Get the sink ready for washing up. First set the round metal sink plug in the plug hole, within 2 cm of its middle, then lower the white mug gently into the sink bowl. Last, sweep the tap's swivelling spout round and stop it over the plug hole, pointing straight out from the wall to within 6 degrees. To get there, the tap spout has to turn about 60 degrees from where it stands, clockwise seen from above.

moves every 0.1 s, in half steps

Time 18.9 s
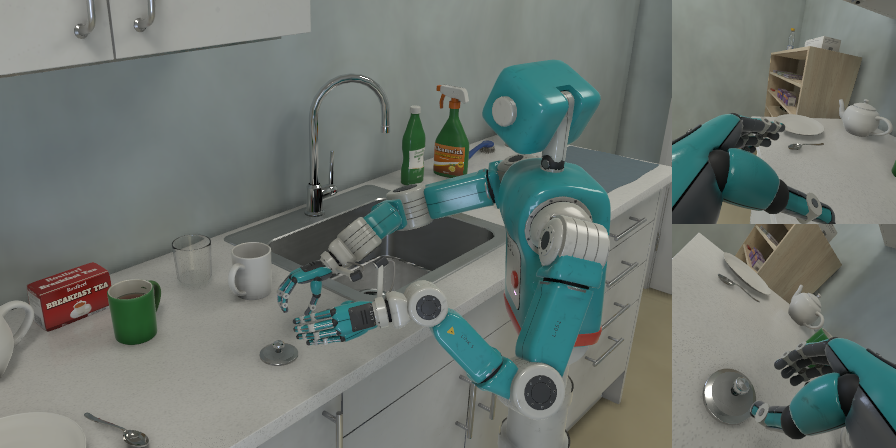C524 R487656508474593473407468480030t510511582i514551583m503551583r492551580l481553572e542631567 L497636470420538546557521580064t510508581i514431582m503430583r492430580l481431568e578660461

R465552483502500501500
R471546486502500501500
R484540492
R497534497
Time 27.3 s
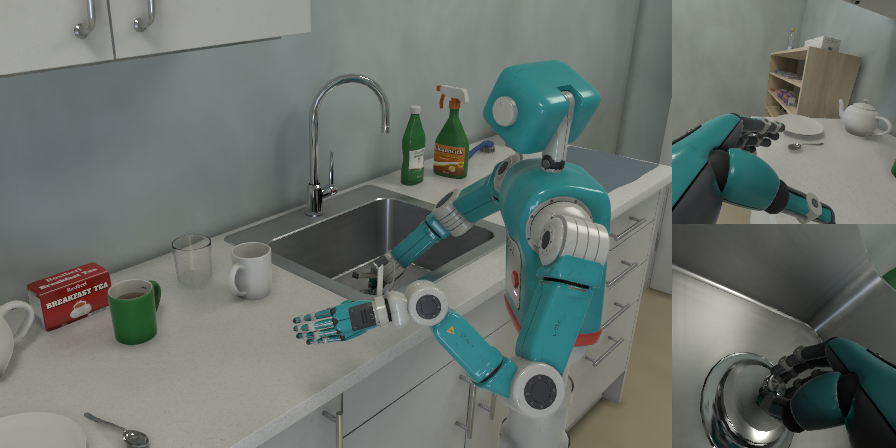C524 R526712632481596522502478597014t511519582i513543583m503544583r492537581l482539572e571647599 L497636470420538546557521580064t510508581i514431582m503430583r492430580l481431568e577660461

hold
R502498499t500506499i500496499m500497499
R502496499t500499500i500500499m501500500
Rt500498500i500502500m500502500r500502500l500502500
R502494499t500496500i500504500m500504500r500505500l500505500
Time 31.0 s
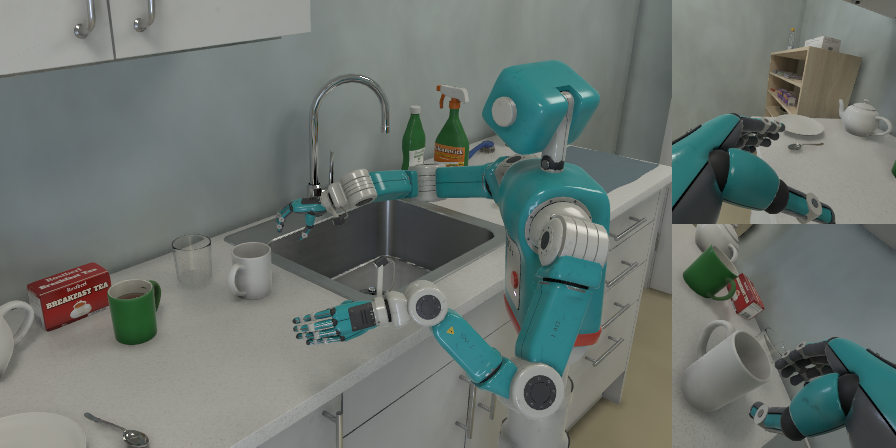C524 R481643561456590501410456503031t510510582i514551582m503552583r492552581l482553572e554628597 L497636470420538546557521580064t510508581i514431582m503430583r492430580l481431568e577660461

R496500474
R500498492500496500500
hold
hold
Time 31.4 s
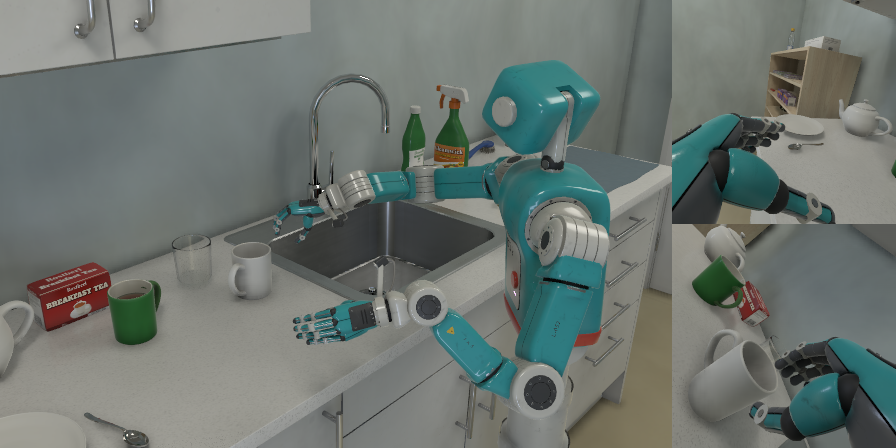C524 R481643559456590500410456500031t510510582i514551582m503552583r492552581l482553572e553628595 L497636470420538546557521580064t510508581i514431582m503430583r492430580l481431568e578660461

hold
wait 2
R506500502
hold
hold
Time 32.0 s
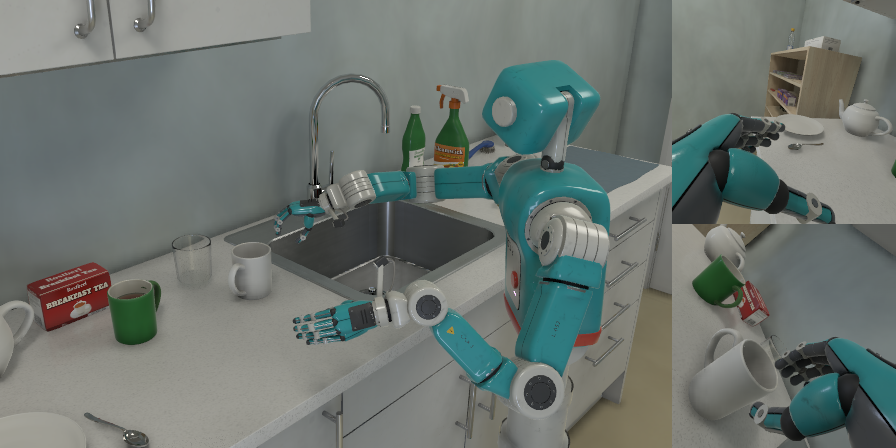C524 R481643559456590500410456500031t510510582i514551582m503552583r492552581l482553572e553628595 L497636470420538546557521580064t510508581i514431582m503430583r492430580l481431568e577660461

hold
R478512498
R457526497
R453538496500502500500
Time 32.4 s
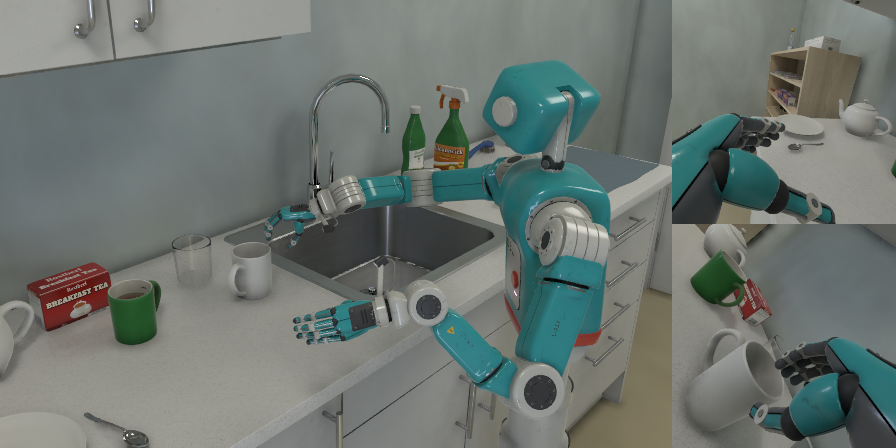C524 R475647559456590500410456500031t510510582i514551582m503552583r492552581l482553572e551629592 L497636470420538546557521580064t510508581i514431582m503430583r492430580l481431568e577660461

R464544497e480508466
R482548499
R496544501
R502528501
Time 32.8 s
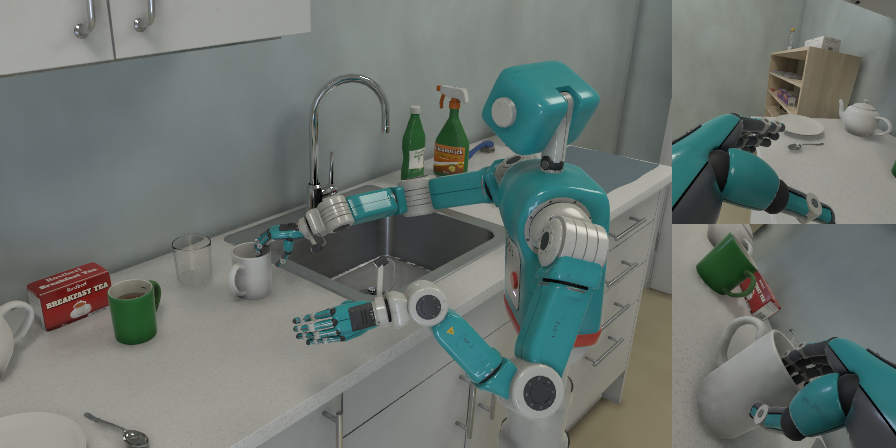C524 R471656559456590500410456501031t510510582i514551582m503552583r492552581l482553572e549632588 L497636470420538546557521580064t510508581i514431582m503430583r492430580l481431568e577660461

hold
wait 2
Rt500505500i500495500m500494499r500495500l500495500
hold
Rm500495500r500495500l500495500
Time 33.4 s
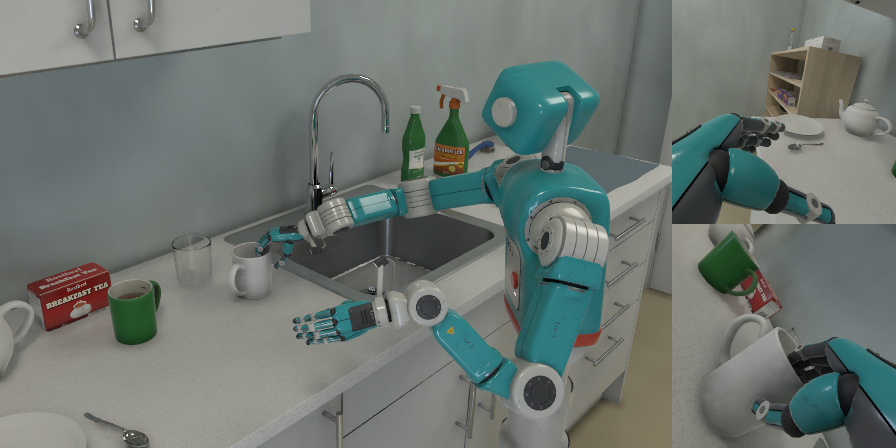C524 R471657559456590500410456501023t510514582i514547582m503547582r492548581l482548572e549633587 L497636470420538546557521580064t510508581i514431582m503430583r492430580l481431568e577660461

Rt500504500i500496500m500496500r500494500l500495500
Rt500504500i500496500m500496500r500494500l500495500
Ri500496500m500495500r500494500l500495500
Rt500504500i500496500m500495500r500494500l500501500
